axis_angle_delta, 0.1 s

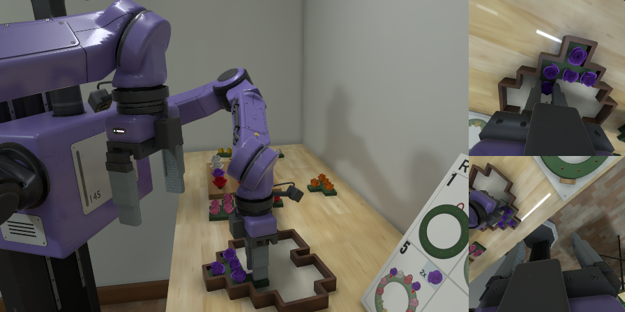R 368 -216 1009, 0 0 -100, -10 -99 0, 94. L 467 -51 800, 0 0 -100, -55 83 0, 24. Base. Camera 617 -607 1208, -30 90 -30, 95 30 -5

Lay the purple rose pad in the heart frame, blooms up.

right position: 0.0 0.0 0.0
left position: 0.0 0.0 -0.1; rotation: -0.63 0.07 0.77 0.1; gripper: 3.7
